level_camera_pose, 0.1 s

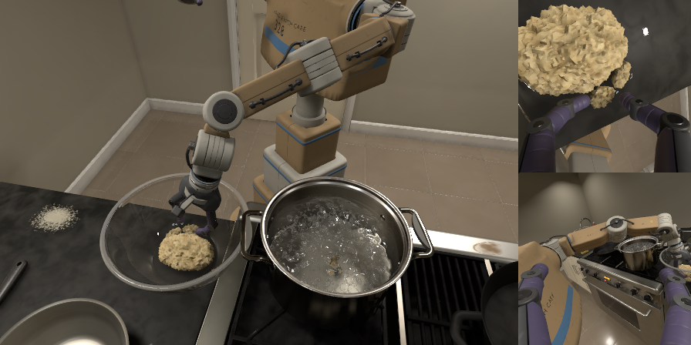R -101 255 985, 59 7 -80, -78 32 -54, 126, tips 0 -74 146, 0 74 147. L -162 615 491, -32 95 4, -85 -31 44, 33, tips 0 25 146, 0 -25 147. Camera 680, -1 68 73, 100 1 0
R475564496559507420422532446126t500500500i500500500 L460654373468595504415469544033t500500500i500500500

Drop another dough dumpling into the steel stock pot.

L459655373468594505416469544033
